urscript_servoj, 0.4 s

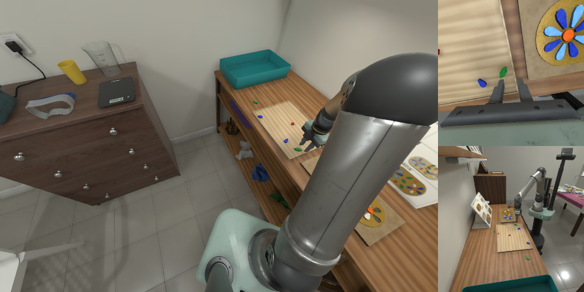R joints -13 26 -23 110 13 47 35, 510 -50 74, 0 -1 -100, -78 -62 1, 29. Torso joints 421. Base. Camera -1 177 641, 52 21 -82, 38 -93 0
servoj([-0.2235, 0.4482, -0.4022, 1.9266, 0.2265, 0.8127, 0.6023])
rq_move(188)
set_torso([0.421])
set_base([0.000, 0.000, 0.0000])

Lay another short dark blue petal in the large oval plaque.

servoj([-0.3596, 0.6090, -0.3886, 1.6655, 0.2774, 0.9249, 0.9176])
set_base([0.000, 0.000, -0.0003])
